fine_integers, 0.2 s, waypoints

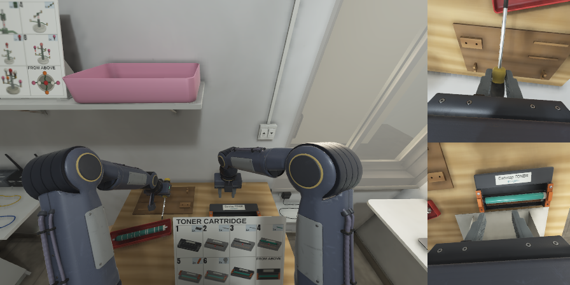R 482 -60 223, 0 0 -100, 0 -100 0, 48. L 544 250 138, 37 -7 -93, 1 100 -7, 24. Base. Camera 61 0 822, 81 0 -59, 0 -100 0
48205,-5978,22290,-31383,12,-47,4767,54428,24980,13841,33,27654,-956,2355,0,0,0

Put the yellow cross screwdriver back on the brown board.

48214,-5953,22279,-31386,4,-52,4767,54942,27267,12785,-5426,27966,-57,1757,-6,1,-2
